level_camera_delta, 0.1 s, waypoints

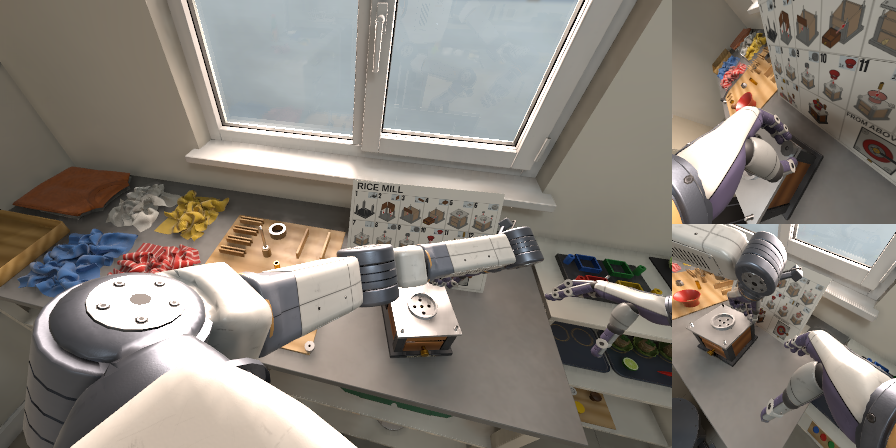R 469 530 278, -43 90 -8, -17 0 99, 96, tips 15 -12 123, 21 106 124, 4 106 125, -13 107 122, -28 104 102. L 273 624 439, 0 100 0, 89 0 -46, 29, tips 15 -25 124, 23 -68 126, 7 -69 126, -10 -41 66, -21 -39 59. Base. Camera 754, 0 69 72, 100 0 0

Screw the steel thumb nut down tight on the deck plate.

R500500499500501500500t500500500i500500500r500500500l500500500 L500500500500500500492t500496500i500505500m500505500r500500500l499500499 B500500500
